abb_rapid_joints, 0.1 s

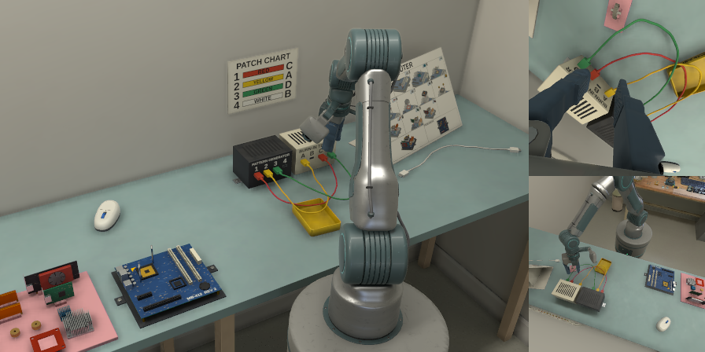R joints 16 31 96 7 44 -69, 619 -146 952, 17 4 -98, -74 66 -11, 42. Torso joints 137. Base. Camera -843 512 1909, 79 -25 -56, -29 -96 2
MoveAbsJ [15.8,30.7,96.2,6.7,44.1,-68.8], vmax, fine, tool0;
g_MoveTo 42.1;
Set_torso [136.9];
Set_base [0.0,0.0,0.0];

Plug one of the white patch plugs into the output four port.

MoveAbsJ [20.2,31.9,93.8,2.2,44.0,-83.2], vmax, fine, tool0;
